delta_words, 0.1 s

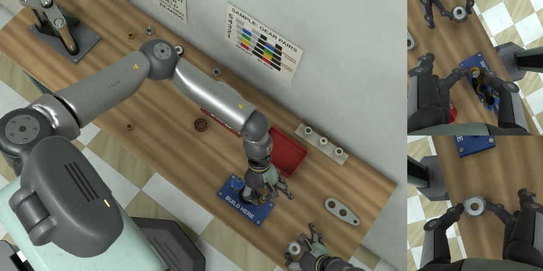R 279 1400 136, -30 88 36, 76 0 65, 38, tips 0 -29 145, 23 83 143, 0 27 147, -23 85 142. L 174 1321 274, 14 89 -43, -95 -1 -32, 14, tips 0 16 144, 23 -80 144, 0 -15 146, -23 -81 144. Base. Camera 1448, 0 94 34, 100 0 0

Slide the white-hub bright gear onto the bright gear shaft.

R right 0 tipaway 0 close 15t500516495i500496502m500476492r500500500 L right 0 close 14t500493496i500500500m500511496r500501500 B500500500
